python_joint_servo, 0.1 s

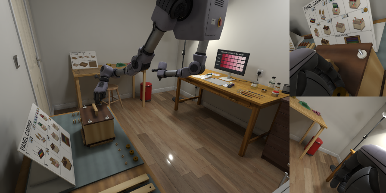R joints -3 -7 81 -64 -55 79, 463 -328 231, 17 -27 -95, 57 -76 32, 12, tips 15 34 124, 22 60 125, 5 61 126, -11 40 66, -27 38 60. L joints 29 -4 43 -35 -92 125, 497 330 198, 1 0 -100, 46 -89 0, 19, tips 15 -31 124, 22 -65 125, 5 -64 125, -12 -43 55, -28 -40 51. Torso joints 789. Base. Camera -397 884 669, 60 -70 -39, -75 -66 2
right.servo_j([-0.057, -0.122, 1.409, -1.111, -0.952, 1.379])
right.gripper.move(0.012)
right.move_thumb(0.015, 0.034, 0.124)
right.move_index(0.022, 0.060, 0.125)
right.move_middle(0.005, 0.061, 0.126)
right.move_ring(-0.011, 0.040, 0.066)
right.move_little(-0.027, 0.038, 0.060)
left.servo_j([0.510, -0.077, 0.744, -0.615, -1.613, 2.188])
left.gripper.move(0.019)
left.move_thumb(0.015, -0.031, 0.124)
left.move_index(0.022, -0.065, 0.125)
left.move_middle(0.005, -0.064, 0.125)
left.move_ring(-0.012, -0.043, 0.055)
left.move_little(-0.028, -0.040, 0.051)
torso.move(0.789)
base.move(0.000, 0.000, 0.000)

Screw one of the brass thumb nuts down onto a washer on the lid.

right.move_thumb(0.015, 0.033, 0.124)
right.move_middle(0.005, 0.060, 0.126)
left.servo_j([0.520, -0.074, 0.712, -0.612, -1.598, 2.197])
left.gripper.move(0.004)
left.move_thumb(0.017, -0.044, 0.121)
left.move_index(0.021, -0.058, 0.124)
left.move_middle(0.005, -0.057, 0.123)
left.move_ring(-0.012, -0.042, 0.056)
left.move_little(-0.027, -0.039, 0.051)
